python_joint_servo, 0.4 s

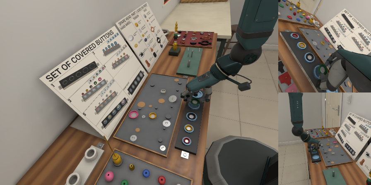R joints -34 46 137 -41 0, 386 238 34, 1 1 -100, 83 56 2, 17, tips 17 24 107, 18 68 108, 7 44 67. Torso joints 725. Camera 253 643 474, 55 -49 -68, -74 -67 -12
arm.servo_j([-0.593, 0.806, 2.396, -0.723, -0.001])
arm.gripper.move(0.017)
arm.move_thumb(0.017, 0.024, 0.107)
arm.move_index(0.018, 0.068, 0.108)
arm.move_middle(0.007, 0.044, 0.067)
torso.move(0.725)

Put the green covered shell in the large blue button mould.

arm.servo_j([-0.598, 0.812, 2.392, -0.722, 0.003])
arm.gripper.move(0.014)
arm.move_thumb(0.017, 0.025, 0.106)
arm.move_index(0.018, 0.065, 0.107)
